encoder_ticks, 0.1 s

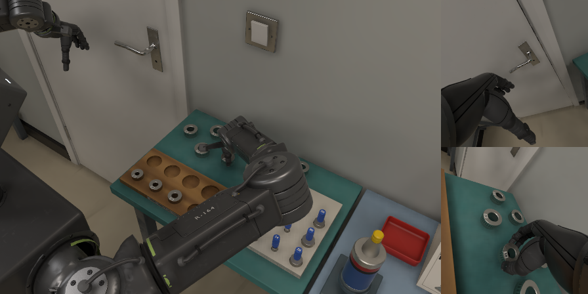R joints 100 24 -123 86 82 -28 31, 595 -39 30, 0 0 -100, 76 65 0, 32, tips 13 15 105, 20 59 105, 5 60 106, -8 34 52, -17 33 47. L joints 157 73 -137 121 80 -81 66, 461 351 266, -1 -1 -100, -92 -40 1, 81, tips 13 10 103, 18 -89 104, 3 -90 105, -11 -90 102, -24 -88 86. Torso joints 694. Base. Camera -6 -483 846, 55 43 -72, 61 -79 0
3187,2322,647,3029,2978,1732,2402,32,13,15,105,20,59,105,5,60,106,-8,34,52,-17,33,47,3834,2873,487,3425,2961,1122,2798,81,13,10,103,18,-89,104,3,-90,105,-11,-90,102,-24,-88,86,694,0,0,2048

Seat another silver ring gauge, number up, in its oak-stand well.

3245,2381,628,3183,2904,1699,2494,17,14,32,102,19,52,104,5,50,103,-8,34,50,-17,33,45,3834,2874,486,3427,2960,1122,2800,81,13,10,103,18,-89,104,3,-90,105,-11,-90,102,-24,-88,86,695,0,0,2048
